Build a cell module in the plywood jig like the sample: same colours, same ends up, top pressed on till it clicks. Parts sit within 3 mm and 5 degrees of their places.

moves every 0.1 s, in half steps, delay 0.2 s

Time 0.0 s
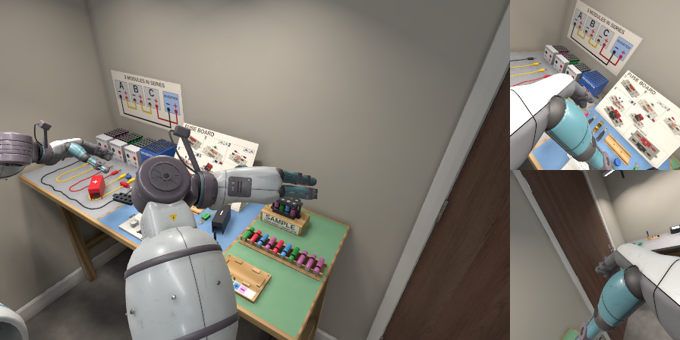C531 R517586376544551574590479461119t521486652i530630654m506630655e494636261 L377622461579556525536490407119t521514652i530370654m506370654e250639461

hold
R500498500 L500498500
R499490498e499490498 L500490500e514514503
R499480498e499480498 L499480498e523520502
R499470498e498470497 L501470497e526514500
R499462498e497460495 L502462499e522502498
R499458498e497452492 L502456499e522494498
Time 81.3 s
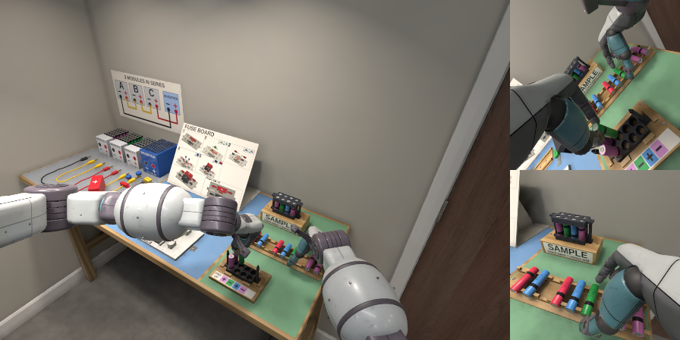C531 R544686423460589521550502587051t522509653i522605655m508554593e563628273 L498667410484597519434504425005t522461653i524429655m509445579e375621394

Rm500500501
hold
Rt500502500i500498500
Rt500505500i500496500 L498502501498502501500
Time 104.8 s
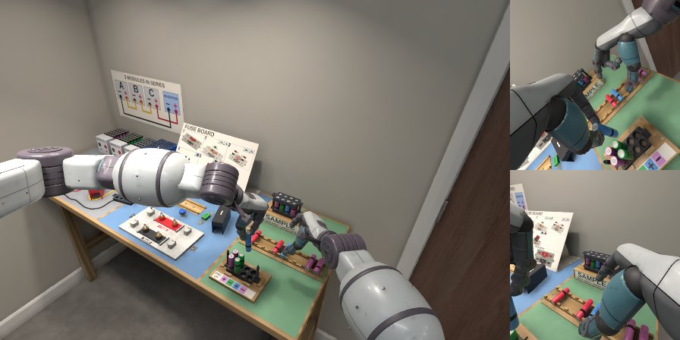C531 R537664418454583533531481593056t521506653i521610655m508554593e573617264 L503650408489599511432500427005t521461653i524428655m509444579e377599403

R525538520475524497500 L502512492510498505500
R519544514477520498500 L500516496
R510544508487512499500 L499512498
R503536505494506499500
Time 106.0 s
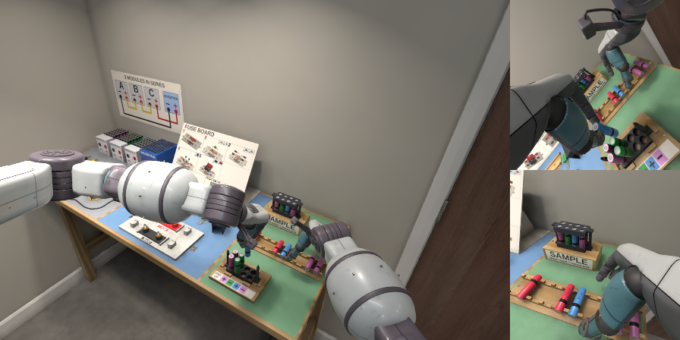C531 R543679423460589522551501586056t521506653i521610655m508554593e568620274 L503654406484596521434505425005t522461653i524428655m509444579e381601402

R475532516t500501500i500498500e484510520 L500550500
R485524510500500500500t500503500i500497500 L499540498500500500500
R492514503t500501500i500501500 L499524498t501489497
Ri500501500
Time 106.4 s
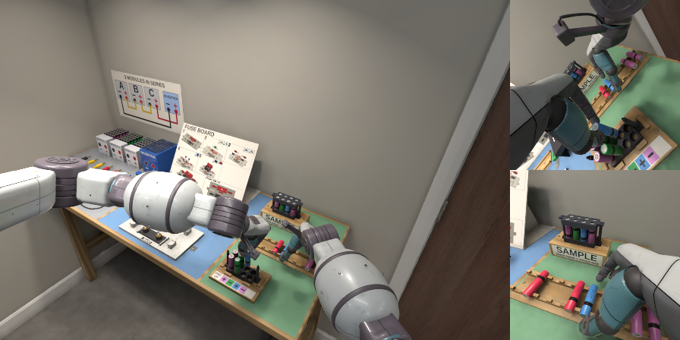C531 R538686427460589521550502587052t522509653i521608655m508554593e564624279 L503666407482597518434502425005t522461653i524428655m509444579e382606400

Ri500500499
Ri500498500
hold
hold
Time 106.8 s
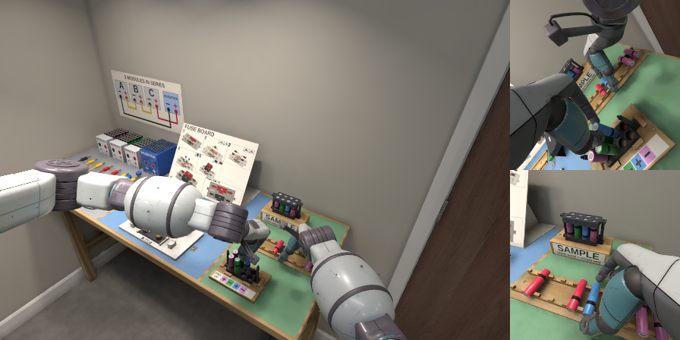C531 R537687427460589521550502587050t522510653i522607654m508554593e564624279 L503668406482597518434502425005t522461653i524428655m509444579e382607400

Rt500503500i500496500 L501500502500502500500
Rt500505500 L501504502
Ri500496500 L500506500
Rt500504500i500495500 L502508499
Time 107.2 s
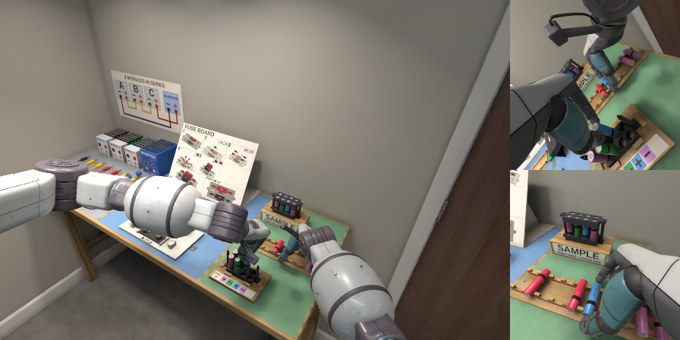C531 R537687427460589521550502587048t522511653i521604655m508554593e564624279 L503668407482597518434502425005t522461653i524428655m509444579e382607400

Rt500504500 L502508499
Rt500504500i500495500 L500508500
Rt500499500i500499500
Rt500503500i500496500m500500499 L500502500
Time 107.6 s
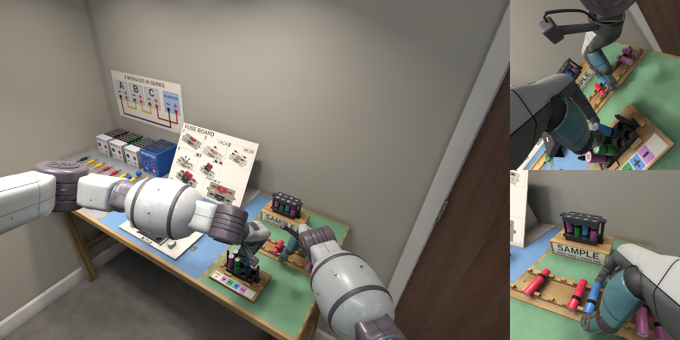C531 R537687427460589521550502587040t522516653i521599655m508554593e564624279 L504670406482597518434502425005t522461653i524428655m509444579e382608400

Rt500508499i501492499m500500496
Rt500512499i501488499
Rm500500496
Rt500513499i501488499m500500496
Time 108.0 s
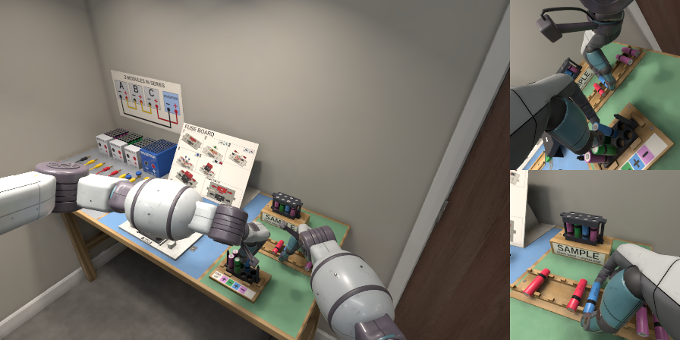C531 R537687427460589521550502587039t522517653i521598655m508554590e564624279 L504671406482597518434502425005t522461653i524428655m509444579e382608400

Rm500500496
Rt501513499m500500496
Rm500500496
R500500500 L500502500
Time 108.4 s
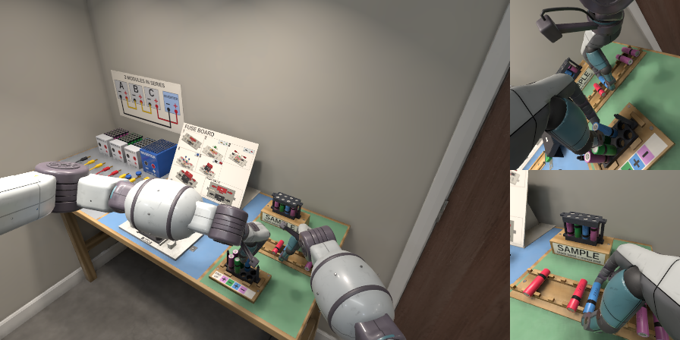C531 R537687427460589521550502587038t521517653i521597655m508554585e564624279 L504671406482597518434502425005t522461653i524428655m509444579e382608400

Ri502488499m500500496 L500506500
L500510500
L500512500
Rm500501498 L500510500
